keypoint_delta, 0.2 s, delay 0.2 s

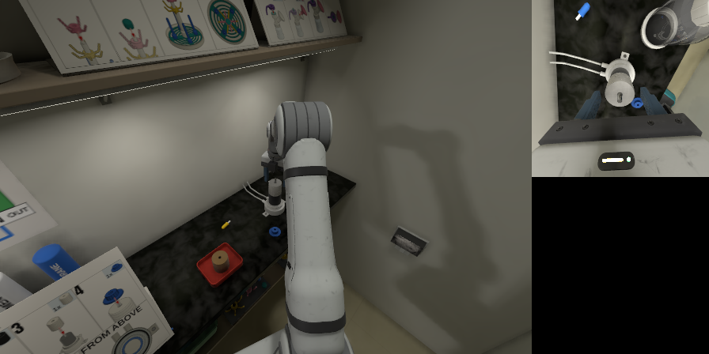R 41 565 701, 0 100 0, 90 0 -43, 72. Base. Camera 726, 0 61 79, 100 0 0

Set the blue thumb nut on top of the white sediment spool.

R498492458526500491476500508 B500500500
